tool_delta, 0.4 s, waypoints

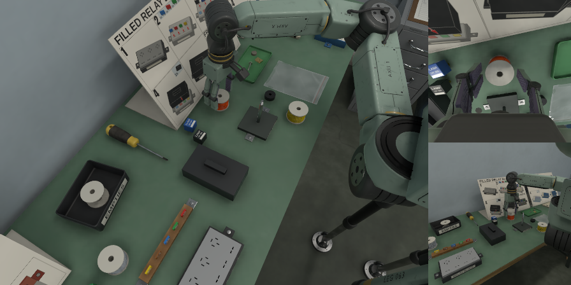R 12 648 569, 0 100 0, 65 0 76, 69. Base. Camera 694, -1 85 53, 100 1 0

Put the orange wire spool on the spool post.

R500500507500500500500 B500500500
